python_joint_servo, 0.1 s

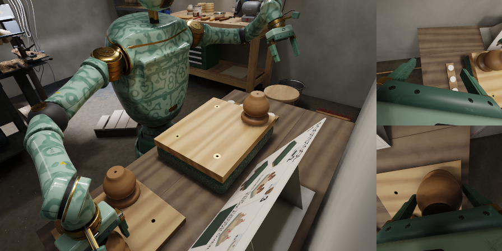R joints 85 68 -71 59 -130 107 -48, 521 -597 52, 1 1 -100, 7 -100 -1, 110. L joints 70 64 -28 115 -140 111 -17, 547 334 240, 55 -19 -81, -34 -94 0, 110. Torso joints 231. Base. Camera 847 -623 568, -56 59 -58, 75 65 -7
right.servo_j([1.483, 1.181, -1.239, 1.023, -2.274, 1.862, -0.837])
right.gripper.move(0.110)
left.servo_j([1.221, 1.117, -0.492, 2.005, -2.439, 1.937, -0.295])
left.gripper.move(0.110)
torso.move(0.231)
base.move(0.000, 0.000, 0.000)

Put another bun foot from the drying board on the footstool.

right.servo_j([1.481, 1.183, -1.237, 1.026, -2.271, 1.861, -0.837])
right.gripper.move(0.061)
